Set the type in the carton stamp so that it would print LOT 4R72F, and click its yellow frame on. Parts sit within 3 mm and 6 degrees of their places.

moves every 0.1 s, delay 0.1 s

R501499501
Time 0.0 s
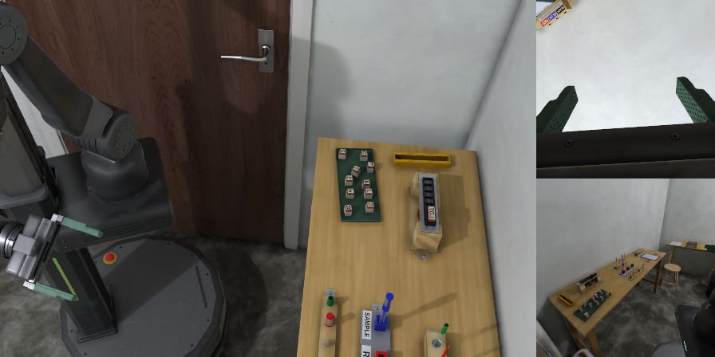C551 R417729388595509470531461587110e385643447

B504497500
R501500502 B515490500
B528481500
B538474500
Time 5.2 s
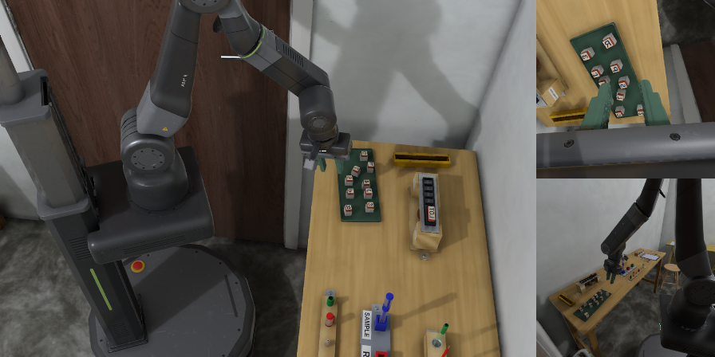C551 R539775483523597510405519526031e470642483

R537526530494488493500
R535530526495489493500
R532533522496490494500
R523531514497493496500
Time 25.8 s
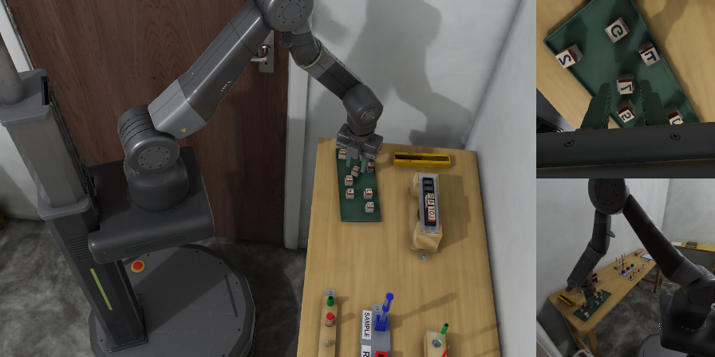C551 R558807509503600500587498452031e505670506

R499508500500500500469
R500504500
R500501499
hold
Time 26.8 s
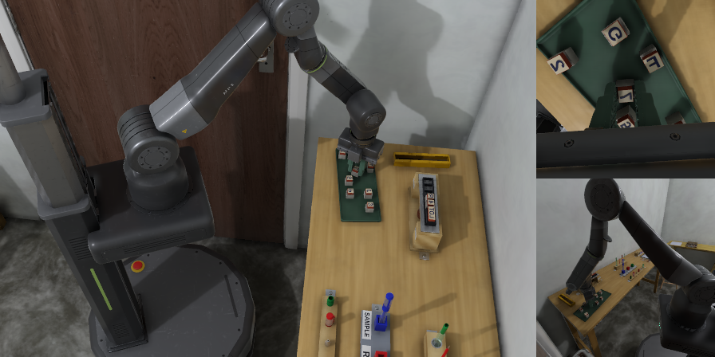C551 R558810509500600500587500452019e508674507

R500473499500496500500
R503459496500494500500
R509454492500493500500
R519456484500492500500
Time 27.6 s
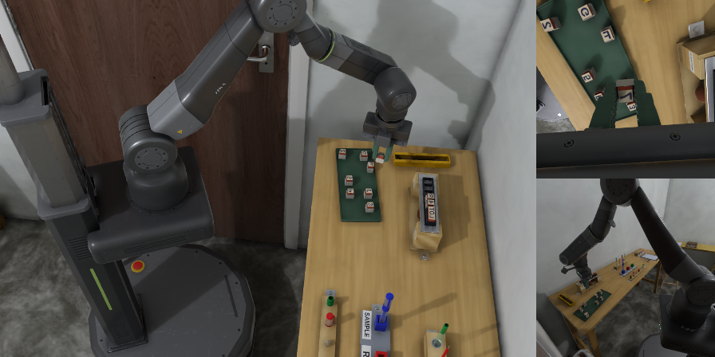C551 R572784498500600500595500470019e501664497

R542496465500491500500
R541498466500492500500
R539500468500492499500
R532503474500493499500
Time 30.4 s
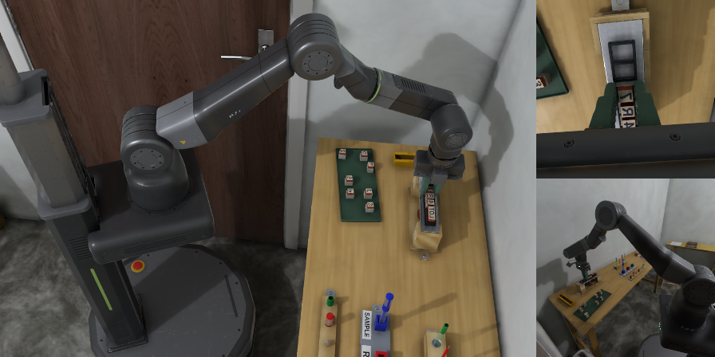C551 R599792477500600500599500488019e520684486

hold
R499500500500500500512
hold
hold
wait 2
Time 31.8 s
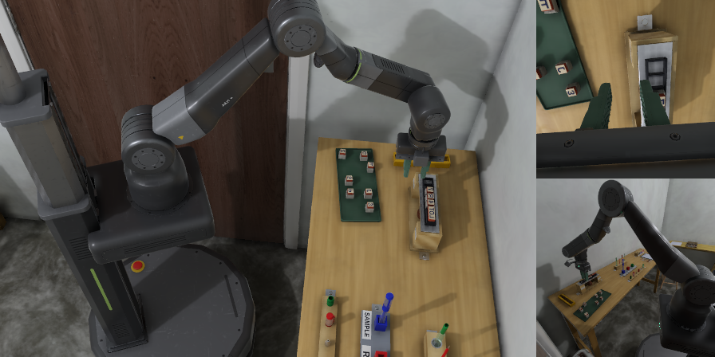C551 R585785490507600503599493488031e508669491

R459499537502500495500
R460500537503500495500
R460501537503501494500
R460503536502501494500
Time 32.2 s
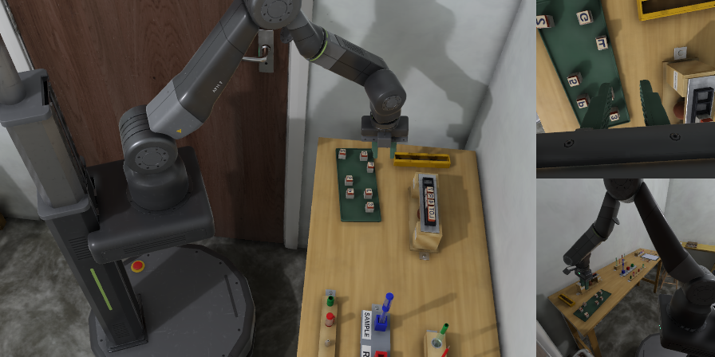C551 R568785506516599506598485486031e496659498

R460506536502500495500
R462513534503500495500
R465520531503501495500
R472525525502501495500
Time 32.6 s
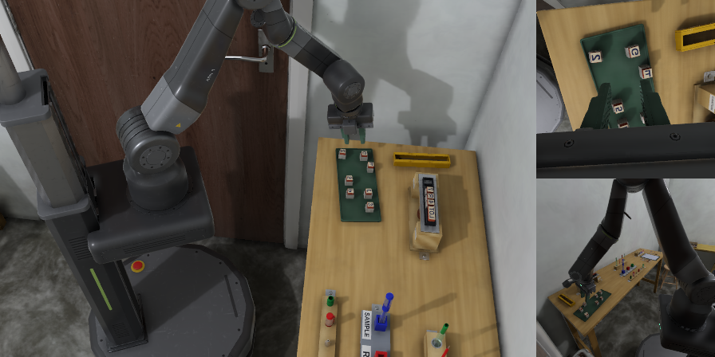C551 R553789518523597509597478485031e489656504

R483526515502500496500
R492520506
R497510501
hold
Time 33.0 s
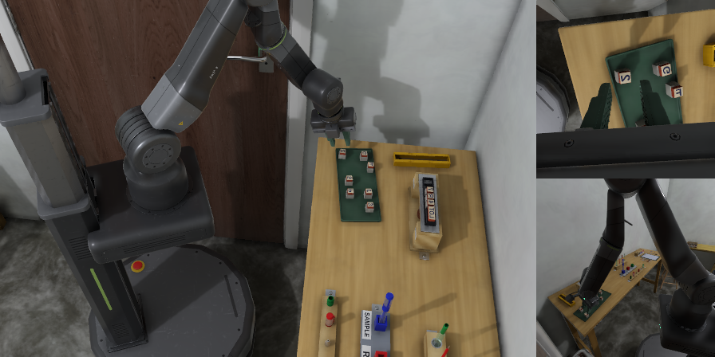C551 R547799524527596511595475484031e491660512

hold
hold
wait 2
R500499498
hold
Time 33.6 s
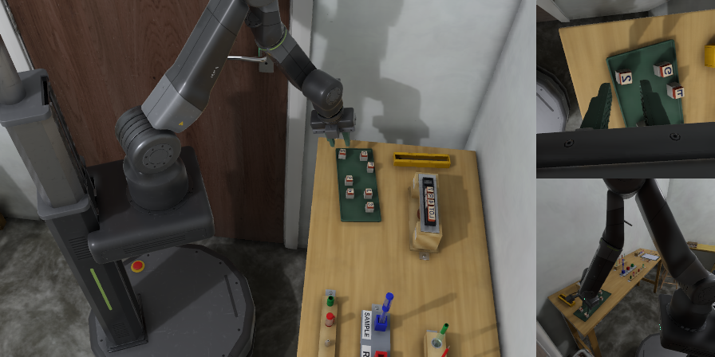C551 R547799524527596511595475484031e491660512

hold
hold
R502505500498500506500
R505511501495500512500
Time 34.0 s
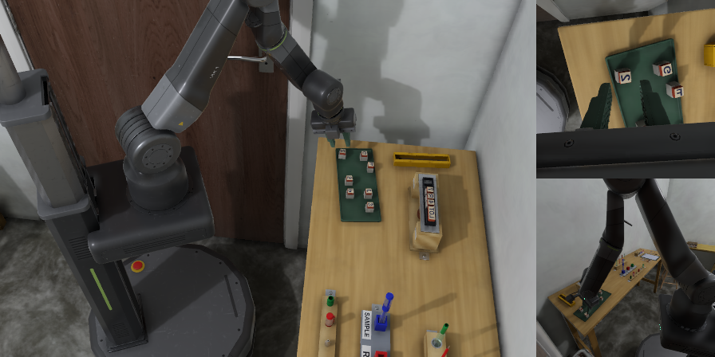C551 R548800524524597510596477485031e492661512

R506515502494500516500
R503515501494500516500
R501514500496500512500
R499512500497500507500
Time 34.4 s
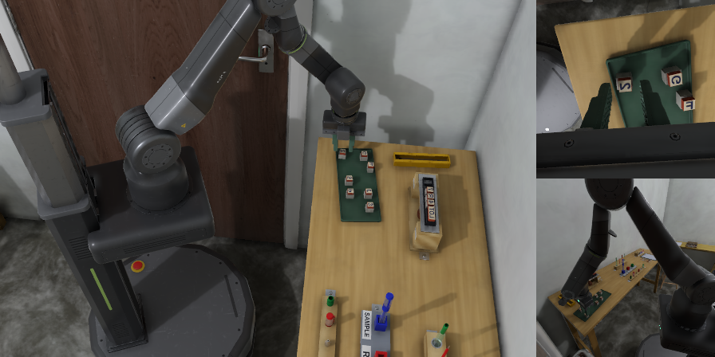C551 R550806525505600502599496486031e498667515

R499511499498500504500
R499509500499500501469
R500506500
hold
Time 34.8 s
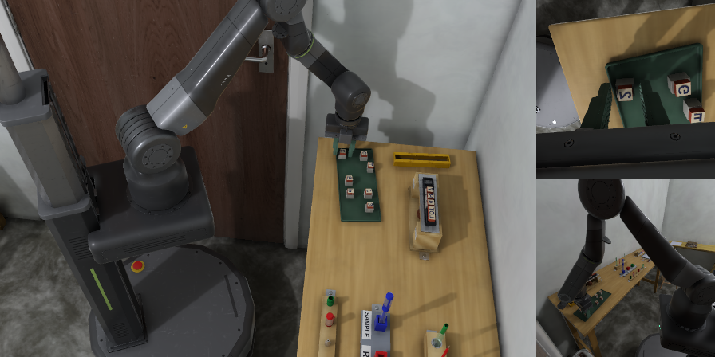C551 R550810525500600499599500486031e502673517

R499501499
R499500499
hold
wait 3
R499487499
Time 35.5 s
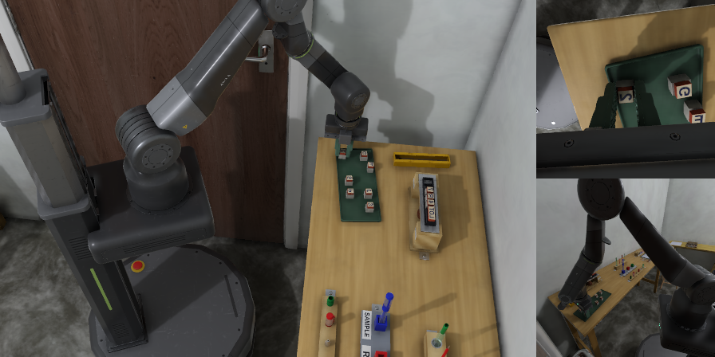C551 R550811525500600500599500486019e502673517

R500473498
R504459495
R510454490
R521457482
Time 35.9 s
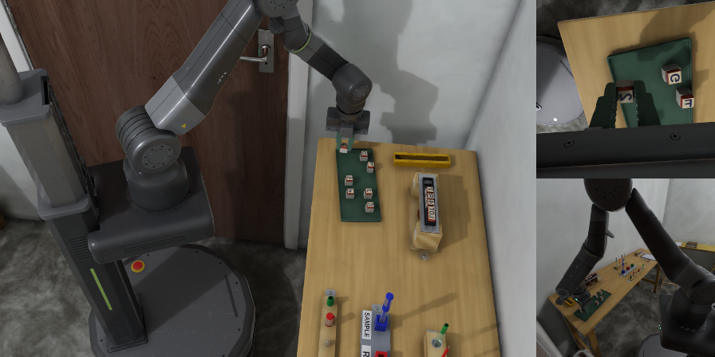C551 R551798523500600500599500486019e496664511

R530466474500499500500
R536476468
R538483465
R539490464
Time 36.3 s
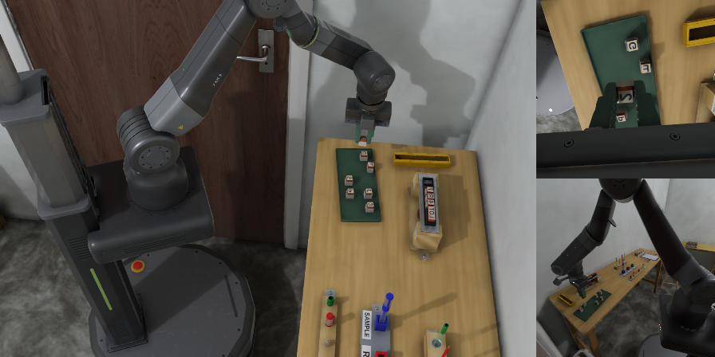C551 R564785512500600500599500487019e499663502

R540494464500499500500
R541497464
R541499463
R540500464
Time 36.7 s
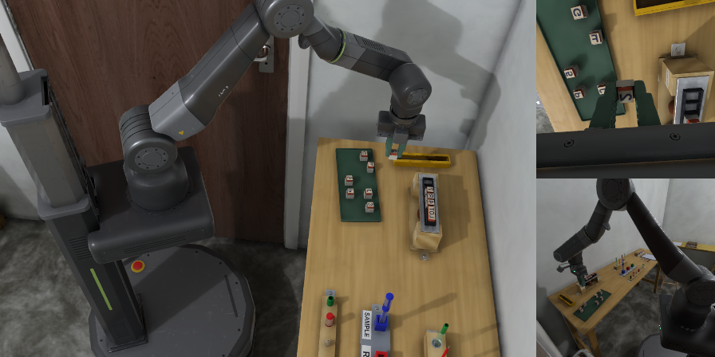C551 R582783497499600500599501488019e509671494

R538500466
R531502472500499499500
R522504480
R511503490
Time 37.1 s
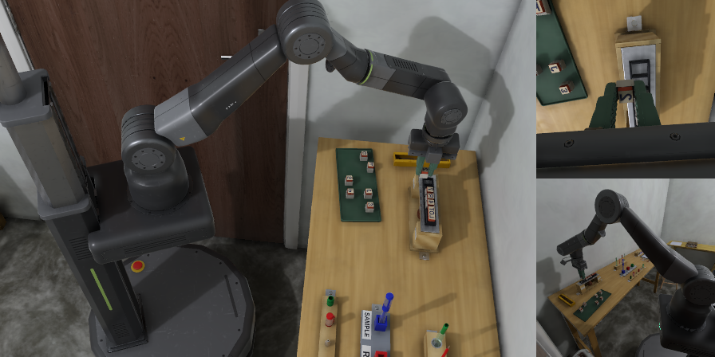C551 R598784484500600500599500489019e518680488

hold
R499499500
hold
hold
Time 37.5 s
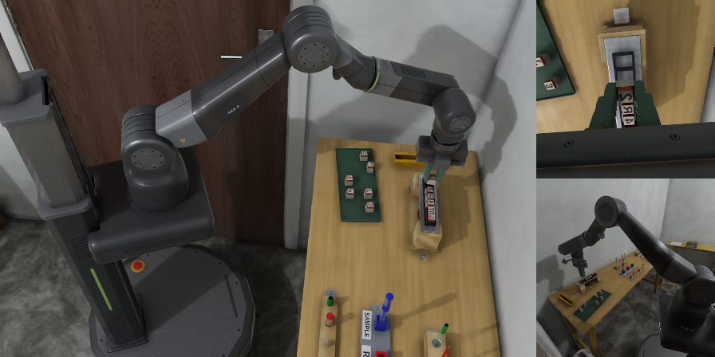C551 R600784482500600500599500489019e518681488

hold
R499499501
R499499502
hold
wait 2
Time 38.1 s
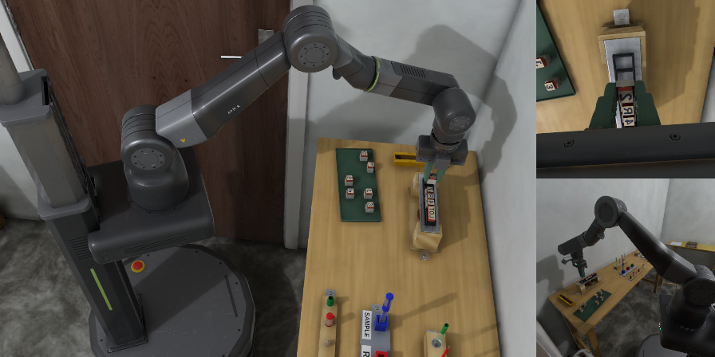C551 R600784482500600500599500489019e518681488

R498503500
R498506500
R499508500
R499508500
R499508500
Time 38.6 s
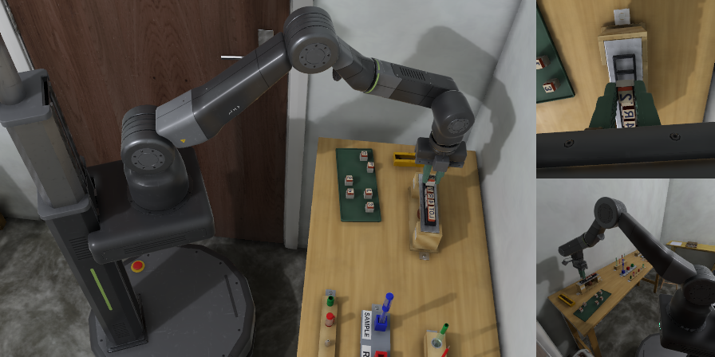C551 R599787482500600500599500489019e519682488

R499507500
R499506500
R499506500
R499505501
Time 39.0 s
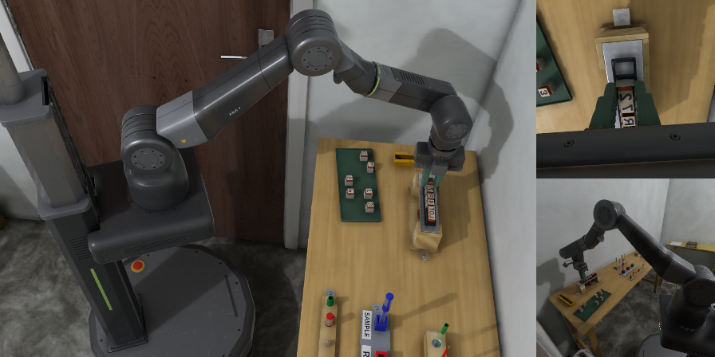C551 R599790482500600500599500489019e520684488

R499504501
hold
R499500500
hold
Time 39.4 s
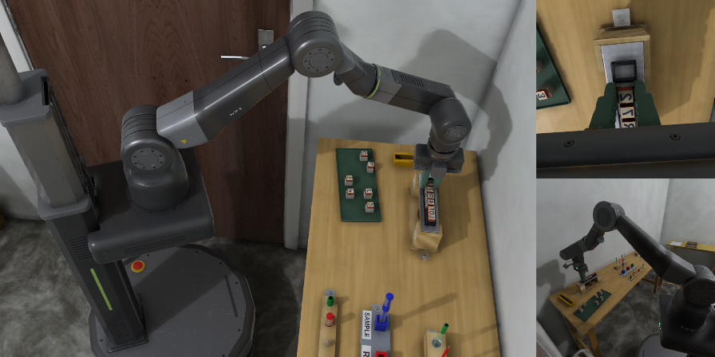C551 R599792483500600500599500489019e520684488

hold
R499500500500500500512
hold
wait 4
R498493500500499500500
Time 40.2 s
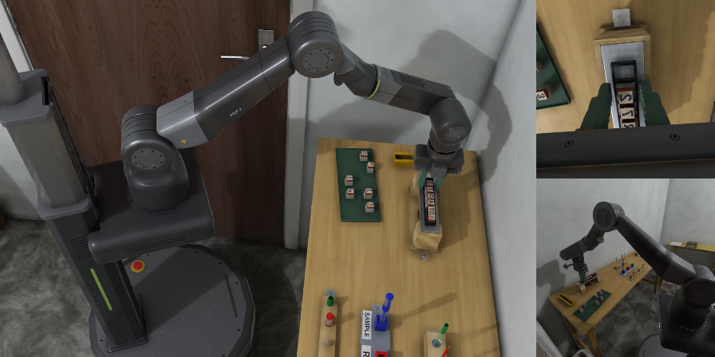C551 R599792482500600500599500489031e521685488

R498483501500498500500
R495479503500494499500
R490484508500488497500
R486491512501483496500
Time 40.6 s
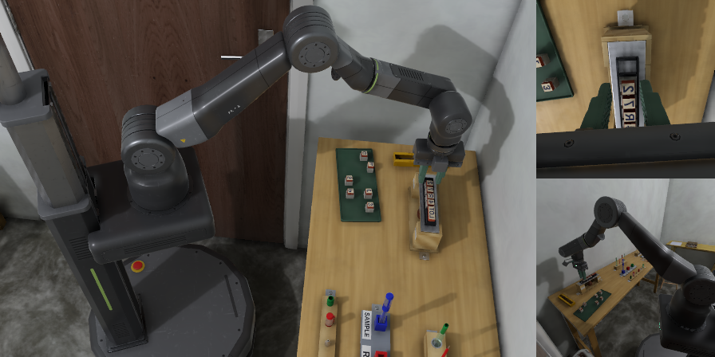C551 R597786484502600500600498498031e517679489

R485495513501482495500
R484498513500482495500
R484499514499482495500
R484499514499482496500
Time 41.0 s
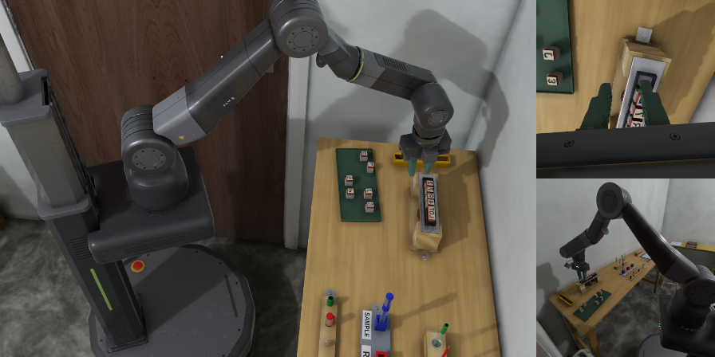C551 R592785489508600502597492522031e512673490

R484500514500482496500
R484500513500482495500
R483500513499482495500
R483500513498482495500
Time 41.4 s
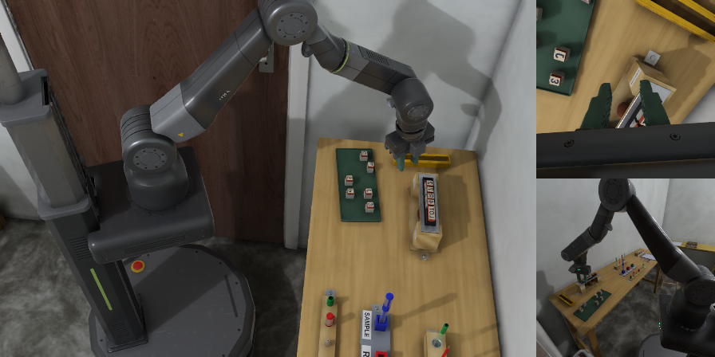C551 R585785494514599504587486547031e507668493

R484501514498482495500
R484502513498482495500
R484503513498482495500
R484503513497483495500
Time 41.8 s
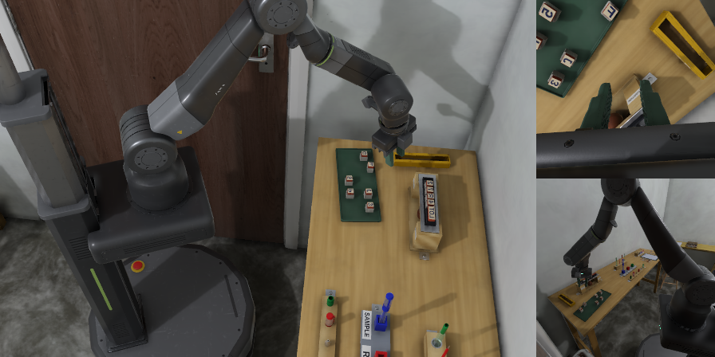C551 R578786500520598505570482569031e502663496

R484504513497483495500
R485505513497482494500
R485506512497483494500
R485507512496483495500
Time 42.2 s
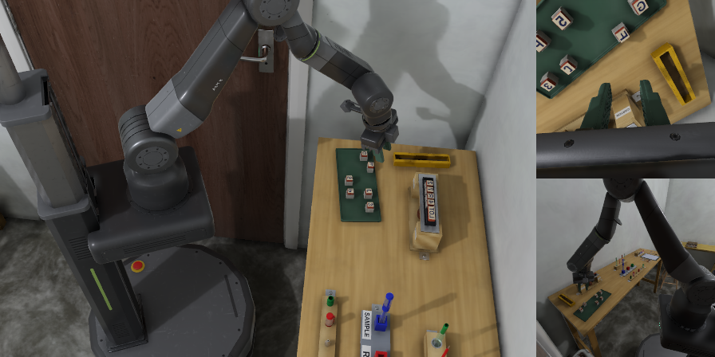C551 R571789507527596507545480587031e497660499

R486509512496483495500
R487512511496483494500
R489514508495483494500
R492516506495484495500
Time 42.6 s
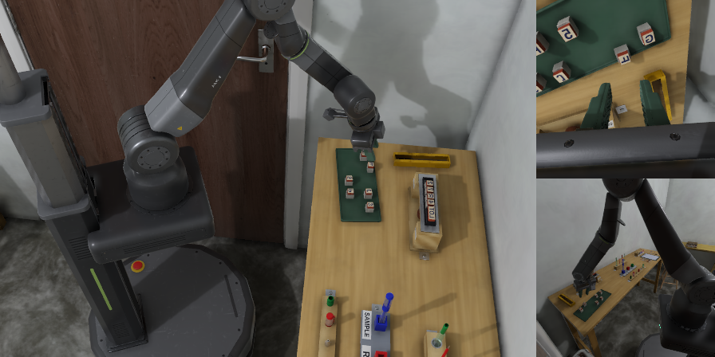C551 R566794511533594509520484597031e496661503

R495517504496485495500
R497513502497489496500
R497506500
R499500500500499499500
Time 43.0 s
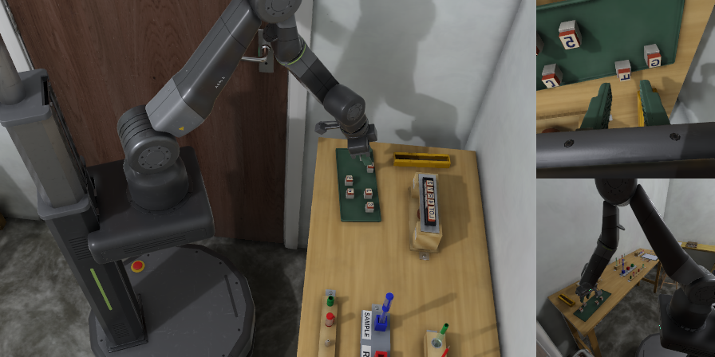C551 R565799512536593510504488599031e499664505

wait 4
R499499499
hold
hold
R499500499
hold
R500500499500500501500
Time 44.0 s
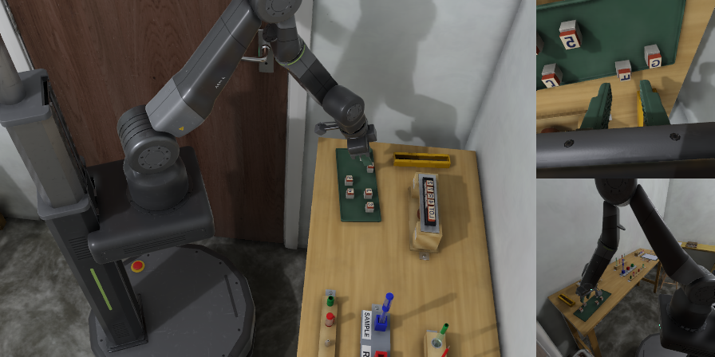C551 R565799512537592510504488599031e499664505

R503503500498500506500
R505507501497500512500
R506509502496500515500
R504509502496500516500
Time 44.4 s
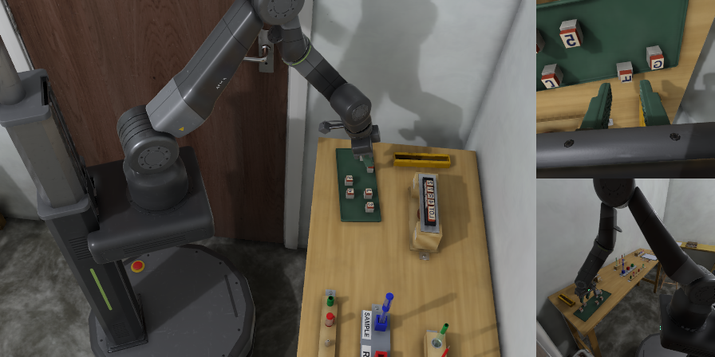C551 R566801512526596507505492600031e503668506

R502510501496500516500
R502511500496500515500
R501511500497500511500
R499510500499500506500
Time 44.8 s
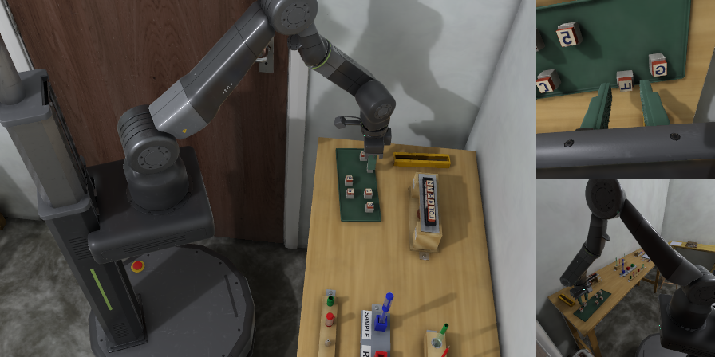C551 R568805513506600501506498600031e508674507

R498509500
R499508499500500501469
R500505500
R500503500
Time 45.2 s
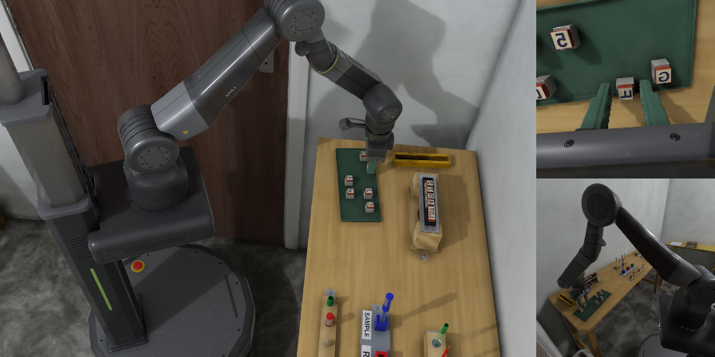C551 R568810513499600500506500600031e511678508

hold
hold
hold
hold
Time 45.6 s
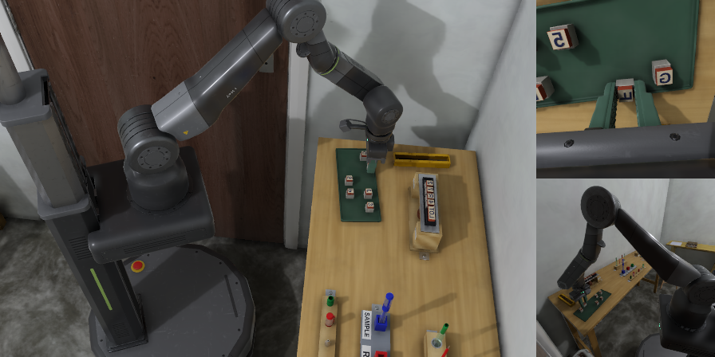C551 R568811513500600500506500600019e512679508

hold
R499490500500505499500
R499480500500510500500
R499475499500515500500
R500476499500518500500
